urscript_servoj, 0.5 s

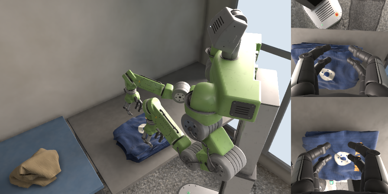R joints -7 1 77 30 127 139 -104, 553 -142 176, 0 0 -100, -53 -85 0, 42, tips 18 -29 146, 18 29 146, -18 29 146, -18 -29 147. L joints -30 -50 91 74 64 -153 -28, 343 48 166, 0 0 -100, 53 85 1, 43, tips 18 29 146, 18 -30 147, -18 -30 147, -18 29 147. Torso joints 748. Base. Camera 15 808 1106, 34 -72 -60, -92 -38 -6
servoj([-0.1161, 0.0091, 1.3524, 0.5309, 2.2222, 2.4180, -1.8218]) # right
rq_move(171) # right
set_thumb([0.018, -0.029, 0.146]) # right
set_index([0.018, 0.029, 0.146]) # right
set_middle([-0.018, 0.029, 0.146]) # right
set_ring([-0.018, -0.029, 0.147]) # right
servoj([-0.5224, -0.8692, 1.5815, 1.2927, 1.1180, -2.6728, -0.4835]) # left
rq_move(168) # left
set_thumb([0.018, 0.029, 0.146]) # left
set_index([0.018, -0.030, 0.147]) # left
set_middle([-0.018, -0.030, 0.147]) # left
set_ring([-0.018, 0.029, 0.147]) # left
set_torso([0.748])
set_base([0.000, 0.000, 0.0000])

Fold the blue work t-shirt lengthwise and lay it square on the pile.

servoj([-0.1178, 0.0141, 1.3402, 0.5461, 2.2072, 2.4367, -1.8342]) # right
set_index([0.018, 0.029, 0.147]) # right
set_middle([-0.018, 0.030, 0.147]) # right
servoj([-0.5232, -0.8717, 1.5871, 1.2894, 1.1164, -2.6712, -0.4840]) # left
rq_move(169) # left
set_thumb([0.018, 0.030, 0.147]) # left
set_index([0.018, -0.029, 0.147]) # left
set_torso([0.761])
set_base([0.000, 0.000, 0.0001])
